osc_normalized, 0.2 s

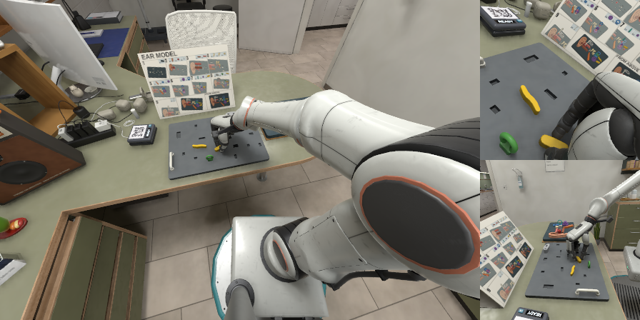R 472 249 37, -8 16 -98, 85 53 1, 4, tips 21 47 177, 22 82 179, 9 62 105, -14 57 93, -30 55 84. Camera 12 157 602, 56 0 -83, 0 -100 0

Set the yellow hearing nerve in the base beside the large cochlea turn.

[-0.002, -0.001, 0.004, 0.000, 0.000, 0.000, 1.00, 0.006, 0.029, -0.009, 0.009, -0.030, -0.011, 0.000, 0.000, -0.013, 0.000, 0.000, -0.009, 0.002, 0.000, -0.013]
